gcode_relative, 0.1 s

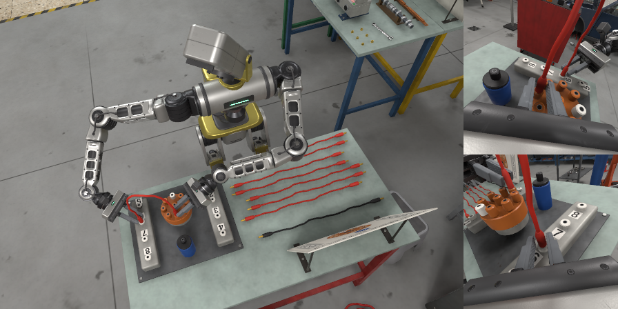R 310 -496 84, 59 69 -42, 76 -65 0, 21. L 367 -333 150, 23 -88 -41, -97 -25 0, 21. Base. Camera 943 -234 1275, -55 12 -83, 31 95 -7

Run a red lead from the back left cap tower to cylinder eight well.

T1 G91 G1 X-5.7 Y-6.8 Z7.3 A-0.2 B0.1 C0.0 S21.1
T2 G91 G1 X-2.2 Y8.4 Z7.1 A0.2 B-0.1 C0.0 S21.1
